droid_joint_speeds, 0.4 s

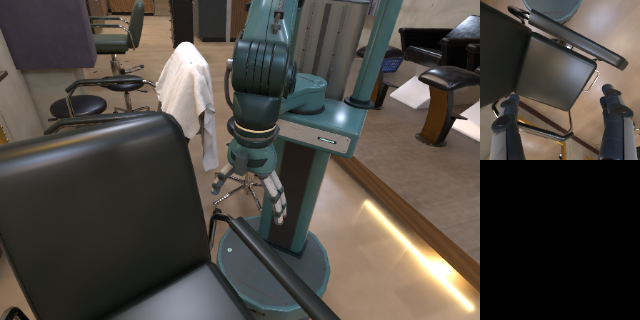R joints 19 -35 21 103 0 56 -74, 505 42 1001, 0 0 -100, 0 100 0, 106, tips 0 -63 122, 10 62 123, -10 62 123. Torso joints 701. Camera 837 173 1329, -75 -34 -56, -45 89 6

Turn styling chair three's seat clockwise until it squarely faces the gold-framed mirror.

[0.02, -0.03, 0.00, 0.00, 0.00, 0.00, 0.01, 0.00, 0.000, 0.000, 0.000, 0.000, 0.000, 0.000, 0.000, 0.000, 0.000, 0.093]
